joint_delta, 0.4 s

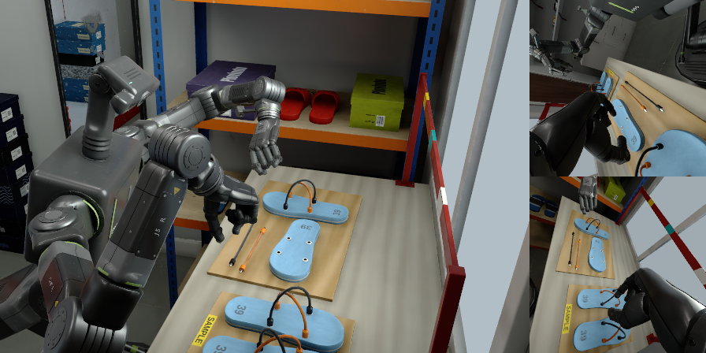R joints 109 61 -39 103 108 -105 4, 428 -280 255, 0 1 -100, 67 74 0, 11, tips 15 29 124, 15 65 125, 6 44 74, -10 40 66, -21 39 60. L joints 118 59 -78 105 129 -74 -74, 479 169 154, 40 -19 -90, 42 91 -1, 26, tips 16 -17 107, 17 -72 108, 6 -44 74, -10 -40 66, -22 -39 60. Torso joints 135. Base. Camera 537 -1055 766, -5 89 -45, 100 8 3

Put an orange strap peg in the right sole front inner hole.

R500501500501501500500499t500500500i500500500m500500499r500500500l501500499 L495380486393555371447493t500495499i501506499m500500499r500500500l500500500 B500500500
